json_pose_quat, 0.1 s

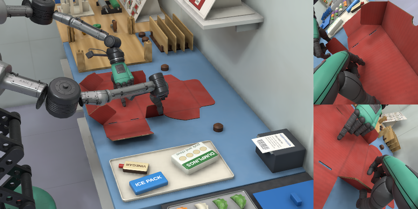R 659 -124 42, 24 14 -96, 5 99 16, 22, tips 17 21 106, 17 72 107, 6 44 74, -10 40 66, -21 39 59. L 548 29 15, 1 -1 -100, -8 100 -1, 63, tips 15 8 124, 15 -97 126, 6 -44 73, -10 -40 65, -21 -39 59. Base. Camera 236 -1527 975, 24 81 -53, 96 -29 -1
{"right": {"position": [0.659, -0.124, 0.042], "rotation": [0.116, 0.035, 0.990, 0.075], "gripper": 0.022, "thumb": [0.017, 0.021, 0.106], "index": [0.017, 0.072, 0.107], "middle": [0.006, 0.044, 0.074], "ring": [-0.010, 0.040, 0.066], "little": [-0.021, 0.039, 0.059]}, "left": {"position": [0.548, 0.029, 0.015], "rotation": [0.005, -0.038, 0.999, -0.006], "gripper": 0.063, "thumb": [0.015, 0.008, 0.124], "index": [0.015, -0.097, 0.126], "middle": [0.006, -0.044, 0.073], "ring": [-0.010, -0.040, 0.065], "little": [-0.021, -0.039, 0.059]}, "base": [0.000, 0.000, 0.000]}

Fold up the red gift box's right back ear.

{"right": {"position": [0.662, -0.096, 0.046], "rotation": [0.114, 0.039, 0.991, 0.056], "thumb": [0.017, 0.022, 0.107], "index": [0.017, 0.073, 0.108], "little": [-0.021, 0.039, 0.060]}, "left": {"position": [0.547, 0.033, -0.006], "rotation": [0.001, -0.037, 0.999, -0.001], "thumb": [0.015, 0.006, 0.124], "index": [0.015, -0.099, 0.126], "ring": [-0.010, -0.040, 0.066], "little": [-0.021, -0.039, 0.058]}}
